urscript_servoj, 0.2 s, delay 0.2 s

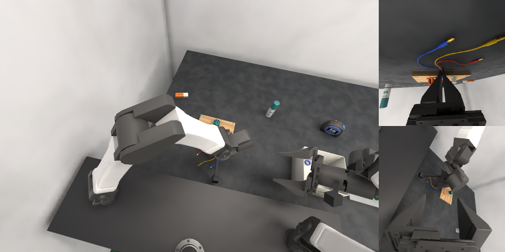R joints -24 -19 144 65 30 34, 223 -198 208, 27 83 -49, 80 10 60, 75. L joints 59 35 107 22 130 66, 340 -17 13, 66 15 -74, -21 98 0, 2. Camera 19 15 709, 48 11 -87, 22 -97 0
servoj([-0.4190, -0.3295, 2.5200, 1.1401, 0.5230, 0.5966]) # right
rq_move(0) # right
servoj([1.0352, 0.6118, 1.8687, 0.3819, 2.2688, 1.1476]) # left
rq_move(249) # left

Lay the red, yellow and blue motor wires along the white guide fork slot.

servoj([0.9920, 0.4486, 2.0219, 0.1943, 2.1675, 0.8084]) # left
rq_move(254) # left
